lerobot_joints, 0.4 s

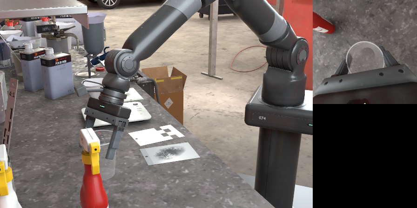R joints 28 46 0 76 11 32 159, 752 -359 81, 43 -13 -89, -26 -97 1, 83. Camera 1507 146 538, -85 -38 -36, -41 91 -1
{"j1.pos": 28.5, "j2.pos": 46.4, "j3.pos": -0.2, "j4.pos": 76.1, "j5.pos": 10.6, "j6.pos": 31.8, "j7.pos": 158.6, "grip.pos": 76}

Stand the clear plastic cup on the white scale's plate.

{"j1.pos": 29.7, "j2.pos": 41.8, "j3.pos": -0.9, "j4.pos": 78.4, "j5.pos": 11.2, "j6.pos": 34.1, "j7.pos": 157.7, "grip.pos": 73}
